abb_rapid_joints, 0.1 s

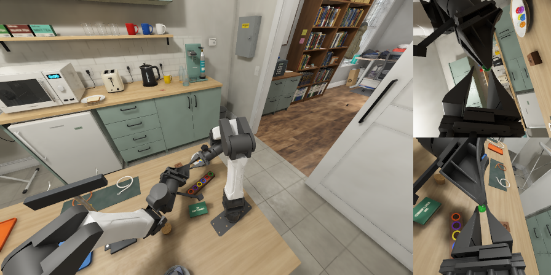R joints -24 10 123 72 27 30, 305 -233 139, 19 89 -42, 88 4 48, 15. L joints 70 30 120 -66 118 52, 299 -217 148, 74 -67 9, 44 38 -81, 34. Camera -90 -50 658, 63 -46 -62, -59 -81 0
T_ROB_R: MoveAbsJ [-24.2,9.9,122.8,72.3,27.4,30.4], vmax, fine, tool0;
T_ROB_R: g_MoveTo 15.5;
T_ROB_L: MoveAbsJ [70.1,30.0,120.4,-66.3,117.7,51.9], vmax, fine, tool0;
T_ROB_L: g_MoveTo 33.7;

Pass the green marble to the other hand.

T_ROB_R: g_MoveTo 13.2;
T_ROB_L: MoveAbsJ [70.1,30.5,120.4,-66.3,117.7,51.9], vmax, fine, tool0;
